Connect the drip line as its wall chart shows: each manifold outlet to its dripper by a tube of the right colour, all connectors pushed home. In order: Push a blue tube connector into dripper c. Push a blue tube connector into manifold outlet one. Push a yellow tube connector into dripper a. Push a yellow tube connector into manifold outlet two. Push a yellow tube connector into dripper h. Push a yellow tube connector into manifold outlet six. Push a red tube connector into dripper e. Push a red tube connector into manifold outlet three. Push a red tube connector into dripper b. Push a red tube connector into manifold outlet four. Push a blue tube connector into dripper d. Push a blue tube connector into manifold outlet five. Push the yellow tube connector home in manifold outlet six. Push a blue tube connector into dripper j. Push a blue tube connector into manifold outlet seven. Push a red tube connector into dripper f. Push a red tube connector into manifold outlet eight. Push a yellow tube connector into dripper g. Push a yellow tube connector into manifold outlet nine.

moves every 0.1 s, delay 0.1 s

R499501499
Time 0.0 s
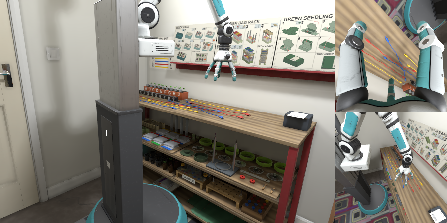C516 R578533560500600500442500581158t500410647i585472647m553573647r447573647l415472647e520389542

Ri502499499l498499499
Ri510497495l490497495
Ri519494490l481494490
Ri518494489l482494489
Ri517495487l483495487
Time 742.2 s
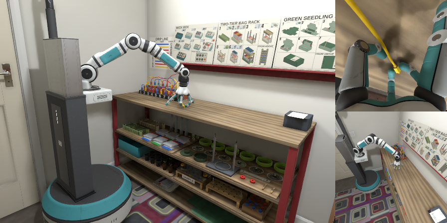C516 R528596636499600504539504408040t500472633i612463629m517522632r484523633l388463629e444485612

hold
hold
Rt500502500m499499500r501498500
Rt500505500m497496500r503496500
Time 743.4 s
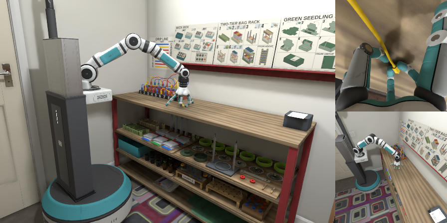C516 R528597636499600504539504408019t500484628i608465633m513514630r488512630l391465632e444485612

Rt500504499i494502505m494496497r506497497l506502505
Ri494502505r506498498l506502505
Rt500500501i494502504m495498499r505499499l506502504
Rt500493506i510497492m498503503r501505503l491497493
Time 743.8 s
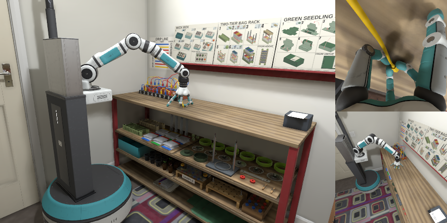C516 R528597636499600504539504408015t500487628i602467638m513512630r488510630l397467637e444485612

Rt500492506i511497491m498503503r501506503l494498495
Rt500493505i510497492m497504502r501506503l490497491
R500500498t500496503r503505502l495498496
R500498498m496501500l496499497
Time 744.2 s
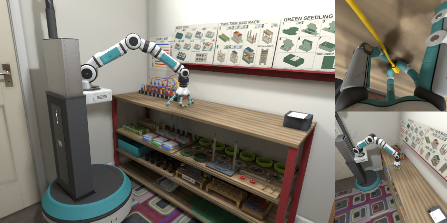C516 R528597636499600504539504408026t500479635i613463629m513516634r487516634l388464630e444485612

R501495498r504502500
R501487499t500502498r504501499
R500479499t500503497m495499498r505500498
R500475499t500503498m495498498
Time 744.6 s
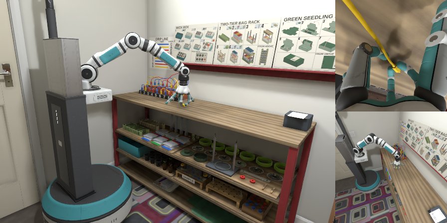C516 R529591636500600504539504408027t500479634i613463629m513517635r487518635l387463629e442482611

R500476499t500503498m495498497r505499497
R501481499r505498497
R500488499m494497497r506498497
R501494499m494497497r506498497
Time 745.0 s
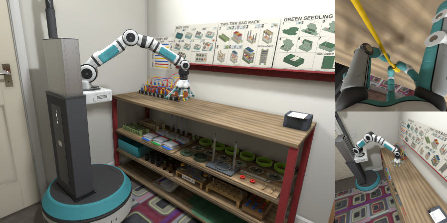C516 R528582636500600504539504408024t500482632i613463629m512517634r487517634l387463629e439479611

Rr506498496
Rm494497496r507498496
R500501499r507498496
hold
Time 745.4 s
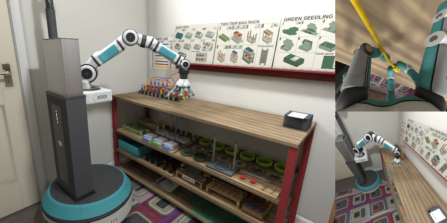C516 R529582636499600504539504408022t500482632i613463629m512515633r488516633l387463629e439479611

R500498501502501499500m493498497r507498497
R499495503506502498500
R497489506512504495500
R495484511517507493500m492499497r508498497
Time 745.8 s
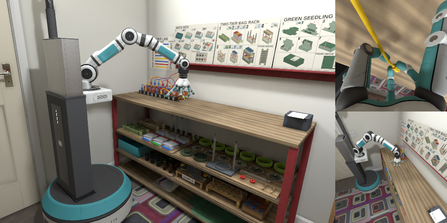C516 R528579638504599513536511407022t500482632i613463629m512515633r488515633l387463629e436475609

R492480516520509491500t500500501
R491479520522510490500
R490479523522512490500r508498496
R488480527522514491500m491499497
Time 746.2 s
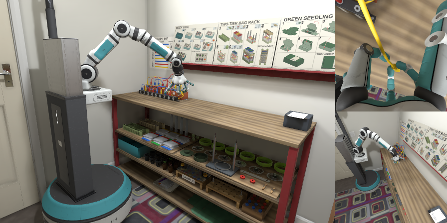C516 R525569648523589540525534410022t500482633i613463629m512515633r488515633l387463629e425465605

R486483530520514493500
R486486531519513495500r509498496
R486490532519512497500
R487494533519511500500
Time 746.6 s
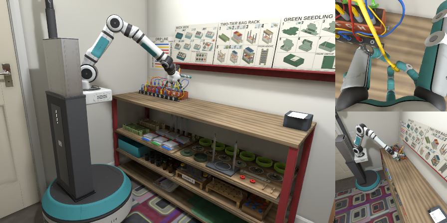C516 R520562663540572557512557419022t500482633i613463629m512515633r488515633l387463629e416459606

R488497535519511502500
R490502535521510504500m490500496
R492507535522509505500r510499495
R497513533522510505500
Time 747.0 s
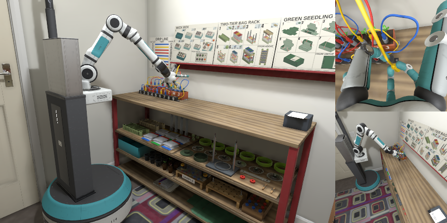C516 R516563679547555569497579439022t500482633i613463629m512515633r488515633l387463629e417460610

R501518530522510504500
R504521523518509502500
R507521517513507501500m490500496
R506517511508505500500
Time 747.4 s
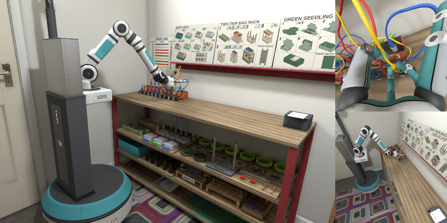C516 R517569690554539574488591460021t500482633i613463629m512515632r488515633l387463629e423466616

R504511505r511499495
R502505501m489500497
hold
hold
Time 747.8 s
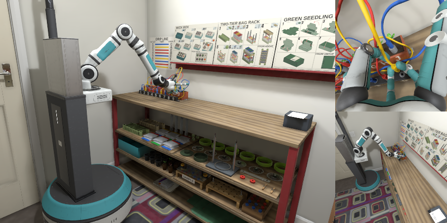C516 R518573692556536574487593465022t500482633i613463629m512515633r488515633l387463629e428470619

Rm489500496
hold
Rr512499495
R501501498
Rm488500496
hold
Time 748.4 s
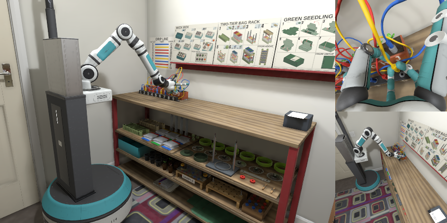C516 R519573692556536574487593465022t500482633i613463629m512515633r488515633l387463629e428470619

hold
R500506499501500502500r512498494
R500511498502501503500m488500495r513498494
R500513498502501503500
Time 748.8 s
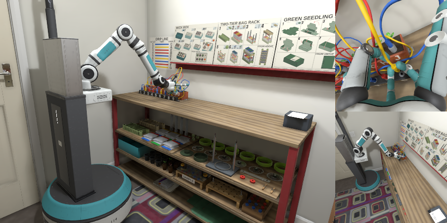C516 R518576692556536575484593467022t500482633i613463629m512515633r488515633l387463629e429472620

R500511498502501502500
R500509498502501501500
R500506498r513498493
R500504499
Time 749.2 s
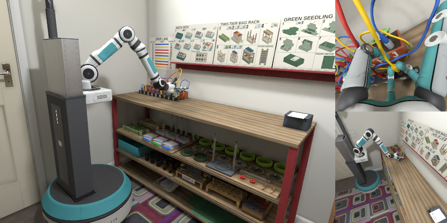C516 R518579691556535575482593469022t500482633i613463629m512515632r488515633l387463629e431474620

R500505499r513498493
hold
Rm487501496r513499494
hold
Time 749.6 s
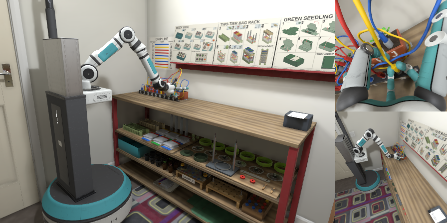C516 R518580692556535575482593469021t500482633i613463629m512514632r488514632l387463629e432474621

hold
R500503499495500504500r514499495
R500504499490500508500m487502497r514500495
R499504499488499509500
R499505498487499509500m486503497
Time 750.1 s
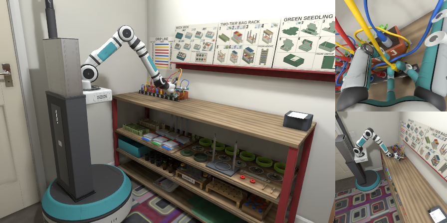C516 R518581692552549570475587458020t500482633i613463629m512514632r489514632l387463629e429471620

R500505498487500508500
R500505498488500508500
R500506499493500505500r514501495
R500506500m486504496
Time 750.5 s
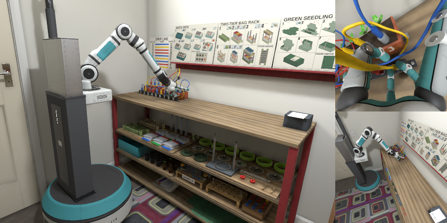C516 R518583691546564562466577446020t500482633i613463629m512514633r489513631l387463629e427470621

R501506501r514502496
R502507501r514503496
R503507499499500500500m485505497
R502507497r513504497
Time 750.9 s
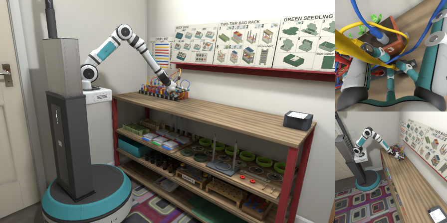C516 R519583692546564562466577446019t500482633i613463629m512514632r489513631l387463629e427470621

hold
R500506499r514505498l501502500
Rm485506497r514506499
hold
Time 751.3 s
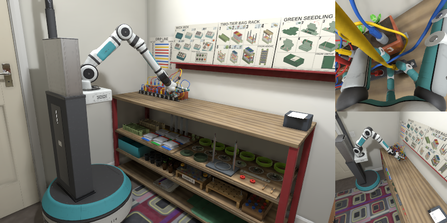C516 R519583692546564562466576445019t500482633i613463629m512514632r489513631l388463629e427470621

Rm484506497r514507499l500501500
Rr514507500l501502502
Rt500498500m485508498r513509500
R500505499t500495500m487511498r511513500l501501501
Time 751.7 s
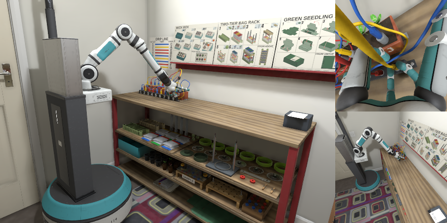C516 R519583692546564561466576445020t500482633i613463629m512514632r489513631l389464630e427470621

R500504499t500492500m490515498r508517500l499500499
R500502499t500490500m493518498r505520500
R500501498t500492499m495518498r503521500l499500500
R500501497m495515498r502518500
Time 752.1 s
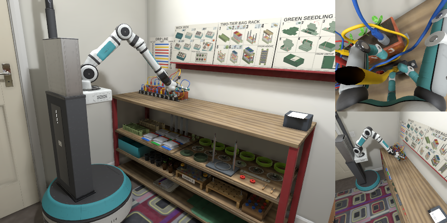C516 R519582693546564561466576445041t500471633i613463629m512525631r487525631l388464629e427470621

R499502496t500498500m495514499r503515500l500499500
Rm495512499r504512500l500499500
R498503495m496510499r504509500
R500502498m497505500r504504500
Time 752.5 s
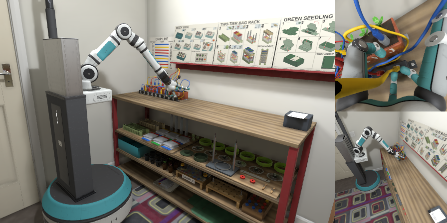C516 R518582692546565561466576445055t500469633i613463629m509537630r489536631l387463629e426469621

Rm501500502r500501502
R501500499m502498502r499499502
Rm503497502r498497502
Rm504496502r497496502
Rm504495502r497496501
Rm504495502r498496501
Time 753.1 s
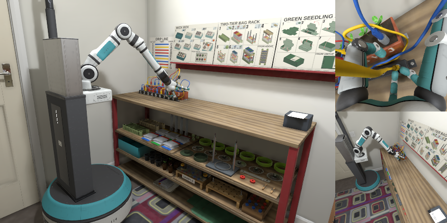C516 R518582692546565561466576445052t500469633i613463629m512533632r487533633l387463629e426469621

Rm503496501r498496500
Rm504495500r496494500
Rr497495499
Rr498497499
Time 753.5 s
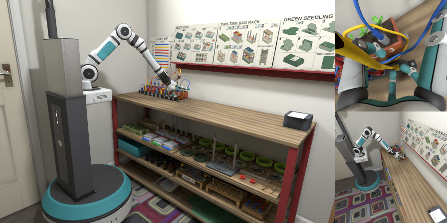C516 R518582692546564561466576445048t500469633i613463629m517527633r483527634l387463629e426469621

Rm501499499
R500499499
R500496499503501500500
R501493499505501499500
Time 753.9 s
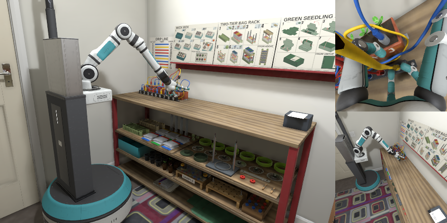C516 R518581692546563562466577447047t500469633i613463629m518525632r482526633l387463629e426469621

R501489498507502498500
R501488498508502498500m499499500r501498500
R501491498506502498500t500504500m497496500r503496500
R501496498504501499500t500507500r503496500
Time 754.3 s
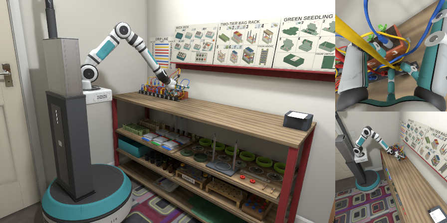C516 R519576692550556566467583455044t500470633i613463629m518524632r483524633l387463629e425468619

Rt500508500m497496500r503496500
Rm497496500r503496500
Rt500501500m500499500r500499500
Rt500503498i499500501m498497498r502497498l501501501
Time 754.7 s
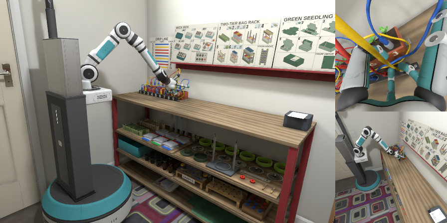C516 R519576692550555567467584457032t500477633i613463629m515520632r486520633l387463629e425468619

R500503498t500501500i500500499m499499500r501499500l500501500
R500505498t500504500m497496500r503496500l500500499
R500506498t500504501i501500499m496494501
R500507498t500504500m497496500r503496500l499499499
R499508497t500505500m497496500r503496500
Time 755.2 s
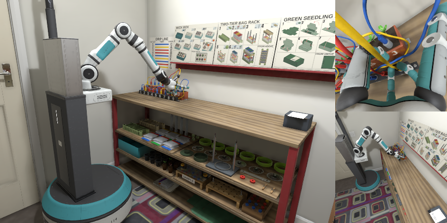C516 R518578691550555567467584457022t500482633i610464632m511515633r488516632l388464629e426469620

R499508497m497497500r503496500
R499508498t500503497i501499499m497497498r502498498l502501502
R500508498t500508494i498500501m494495495r505495495l506502505
R500509499t500509493i495501504m493495495r507495495l506502505
